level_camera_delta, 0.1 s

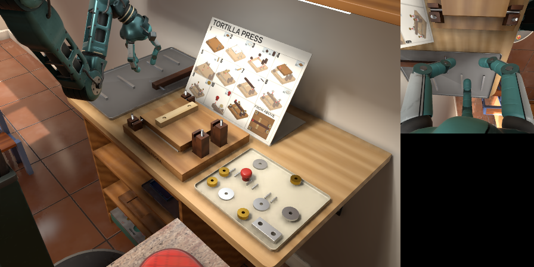R -201 539 1088, 6 100 4, -97 6 -22, 52, tips 0 -34 153, 30 17 153, -30 17 153. Base. Camera 723, -1 61 79, 100 1 0

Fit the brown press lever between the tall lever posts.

R500521500500500500501t500500500i500500500m500500500 B500500500
